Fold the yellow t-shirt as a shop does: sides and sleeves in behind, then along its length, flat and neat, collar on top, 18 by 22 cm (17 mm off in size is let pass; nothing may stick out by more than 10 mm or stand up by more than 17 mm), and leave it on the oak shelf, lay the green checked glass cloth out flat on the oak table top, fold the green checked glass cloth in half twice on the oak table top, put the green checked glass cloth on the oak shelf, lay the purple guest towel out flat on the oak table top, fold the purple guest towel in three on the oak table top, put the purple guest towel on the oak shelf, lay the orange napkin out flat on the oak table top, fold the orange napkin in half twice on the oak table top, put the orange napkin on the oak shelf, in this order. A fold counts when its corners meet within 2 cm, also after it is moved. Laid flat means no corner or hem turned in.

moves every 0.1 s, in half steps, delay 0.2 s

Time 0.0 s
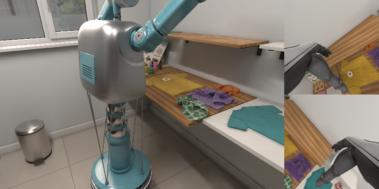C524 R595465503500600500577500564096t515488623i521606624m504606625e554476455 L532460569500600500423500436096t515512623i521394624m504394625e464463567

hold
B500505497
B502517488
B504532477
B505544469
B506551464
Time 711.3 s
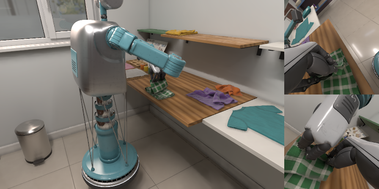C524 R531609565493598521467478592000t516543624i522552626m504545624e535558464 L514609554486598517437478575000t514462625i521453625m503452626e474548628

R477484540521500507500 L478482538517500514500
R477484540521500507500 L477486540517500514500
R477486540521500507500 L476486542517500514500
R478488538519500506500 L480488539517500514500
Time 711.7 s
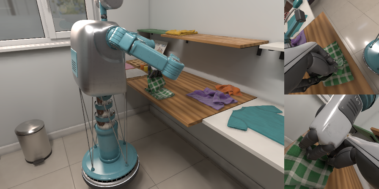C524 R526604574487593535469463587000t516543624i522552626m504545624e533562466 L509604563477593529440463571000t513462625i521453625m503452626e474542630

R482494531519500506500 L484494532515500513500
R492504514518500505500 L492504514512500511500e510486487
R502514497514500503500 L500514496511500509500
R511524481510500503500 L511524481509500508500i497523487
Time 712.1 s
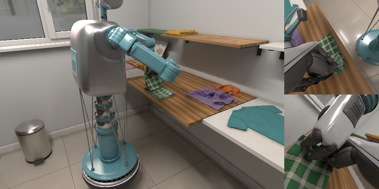C524 R522602582482586548471449581000t516543624i522552626m504545624e531568470 L505602571468586539445450566000t513461625i521453625m503452626e474538632

R517530470508500502500 L518530469508500507500
R520534465508500502500 L520534465506500506500e518532448
R521534463505500503500 L521532463e513544450
R522532462503500502500 L522530462502500501500e508546449
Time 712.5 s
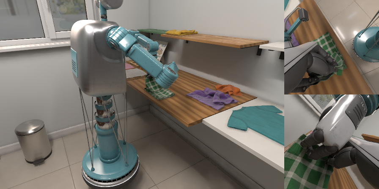C524 R524607577481582554472443577000t516543624i522552626m504545624e526573466 L507607567463582544448442563000t513461624i521453625m503451626e478539624

R523530460504500500500 L523530460503500502500e507544444
R523528460 L523528460e503540442
R522528462502500501500 L523528460503500499500e500538443
R522524466502500501500 L520526465e498532446
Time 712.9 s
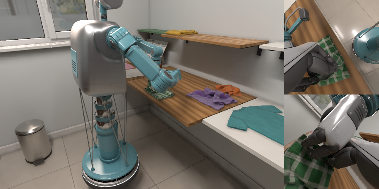C524 R529614569480580557473440575000t516543624i522552626m504545624e521577462 L512614558461580546449440561000t513461624i521453625m503451626e480548612

R517522470502500501500 L517522470502500501500e497528452
R512514479 L512514479e498516467
R508508491 L507508488
R504504498 L503504495
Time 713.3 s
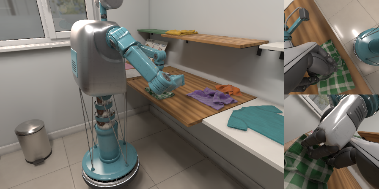C524 R533619562479579558473438574000t516544624i522552626m504545624e518578459 L516618552460579547450438560000t513461624i521453625m503451626e480555601

R500502500
hold
hold
R503502499 L501500498498500499500
R504502498498500499500 L504502498498500496500
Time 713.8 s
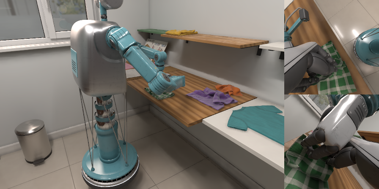C524 R533620561479579558473439574000t516543624i522552626m504545624e518578458 L517619550460579547450438561000t513461624i521453625m503451626e480556598

R506504494495500497500 L507506492492500493500
R509508492492500498500 L510510487489500491500
R510510490490500497500 L513512485486500488500
R512512486489500496500 L515514481485500487500
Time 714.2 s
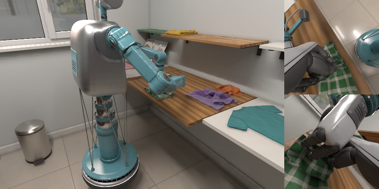C524 R534620561480580556473440575000t516544624i522552626m504545624e518578458 L517620550463581545448441562000t513461624i521453625m503451626e480557599

R513512485487500495500 L516514479483500486500
R513512485486500497500e515480497 L516512479483500486500
R514510487487500495500 L515510481485500487500
R511508488489500496500 L512510484487500490500
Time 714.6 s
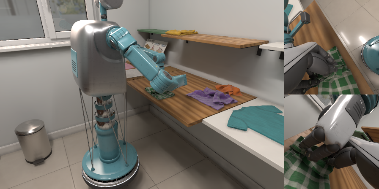C524 R537623558482585549471447580000t516544624i522552626m504546624e520576458 L521623545470589536443454568000t513461624i521453625m503451626e478560601

R507506492492500498500 L510506487491500492500
R505502496495500497500 L504504493
R502502497 L502502497
hold
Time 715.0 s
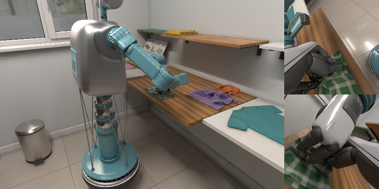C524 R539625555484589542470455584000t516544624i522552626m504546624e522572457 L524625541477594527440465572000t513461624i521453625m503451626e477562602

L500500500498500499500
hold
hold
R502500497497500501500t504535480 L502500497t507462479
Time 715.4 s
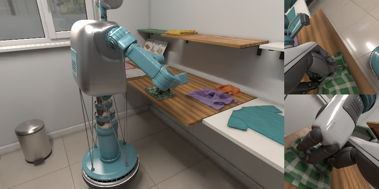C524 R540625554485590541469456584000t516544624i522552626m504546624e523572457 L524625541478594526440466572000t513461624i521453625m503451626e477563602

R503500495496500500500t502524488i497481491m501497497 L503500495498500499500t505472487i498513493m502507495
R504502493495500497500t500501497i499502499m500511500 L504502493497500498500t503494496i500495499m501491499
R504502493495500497500t499485500i499510498m500515500 L504502493498500496500t502511500i500482501m500483500
R506500494494500499500t499480501i499515499m500521502 L502500492498500496500t501515500i499480501m501485499
